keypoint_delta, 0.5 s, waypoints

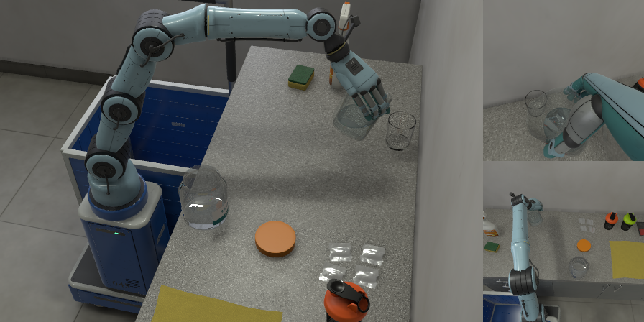R 323 1025 1282, 25 94 22, 59 4 -81, 111, tips 18 -13 146, 24 121 149, 6 112 149, -15 112 144, -33 113 127. Camera 2123, -2 70 71, 100 3 0

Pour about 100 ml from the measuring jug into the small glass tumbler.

R562498467475510466467509500t499520502i501485504m499485499r500500500l500500500
